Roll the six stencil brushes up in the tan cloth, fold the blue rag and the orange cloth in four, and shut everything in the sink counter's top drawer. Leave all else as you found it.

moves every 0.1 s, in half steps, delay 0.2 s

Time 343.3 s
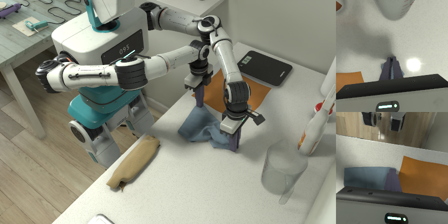C547 R522731470506600494561500579000e464647423 L549730414508600494439500421008e530656492

R481468471501496499540
R473472456500494500536
R467480445499490501517
R467494439499490501500
R467508439500492500500
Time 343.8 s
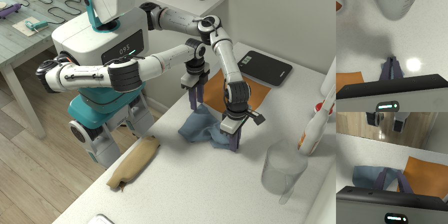C547 R518725464507600495558500582042e460643416 L549730414508600494439500421008e530656492

R473518447501492501500
R479524458500494503500
R489526474
R495524487
R497518494
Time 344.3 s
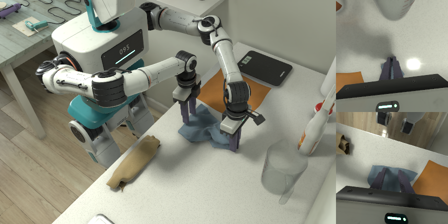C547 R510728449507600496551500586044e451643402 L549730414508600494439500421008e530656492

R497512497
R499506499
hold
R499506499499500501497
R499506499499498501490
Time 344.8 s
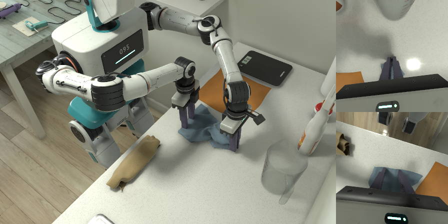C547 R509731447507600496551500586044e451645401 L549730414508600494439500421008e530656492

R499506499499498501497e502496504
hold
R499506499499500499509
hold
R500506500499500501500
hold
